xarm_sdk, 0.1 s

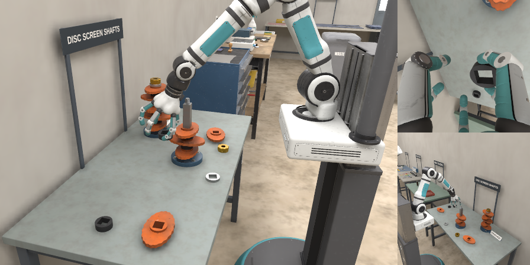R 626 76 221, 42 -1 -91, -29 94 -14, 89, tips 0 -52 146, 51 -18 146, 31 45 147, -30 42 146, -49 -16 146. Base. Camera 332 1154 703, 11 -91 -41, -99 -13 2
arm.set_servo_cartesian([625.5, 75.7, 220.8, -170.9, 22.9, -159.2])
arm.set_gripper_position(480)
arm.move_thumb(0.0, -52.2, 146.3)
arm.move_index(51.0, -17.7, 146.3)
arm.move_middle(30.5, 44.5, 146.6)
arm.move_ring(-30.4, 41.7, 146.4)
arm.move_little(-49.3, -15.7, 146.3)
base.move(0.0, 0.0, 0.0)

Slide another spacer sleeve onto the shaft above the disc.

arm.set_servo_cartesian([616.5, 37.1, 258.5, -170.9, 22.2, -160.1])
arm.set_gripper_position(399)
arm.move_thumb(0.0, -52.4, 146.4)
arm.move_index(44.9, -11.2, 146.1)
arm.move_middle(30.1, 35.1, 146.1)
arm.move_ring(-30.2, 42.1, 146.3)
arm.move_little(-49.6, -15.7, 146.3)
base.move(0.1, 0.2, 0.0)
